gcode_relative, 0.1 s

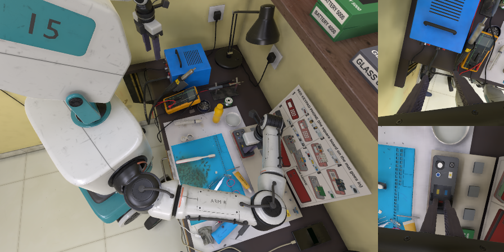R 503 -318 38, -3 2 -100, 89 -46 -3, 15. L 423 259 250, 0 0 -100, 0 -100 0, 60. Base. Camera 82 -364 898, 31 33 -89, 75 -66 2

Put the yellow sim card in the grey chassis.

T1 G91 G1 X-3.4 Y-13.6 Z5.4 A0.0 B0.0 C4.5 S34.2
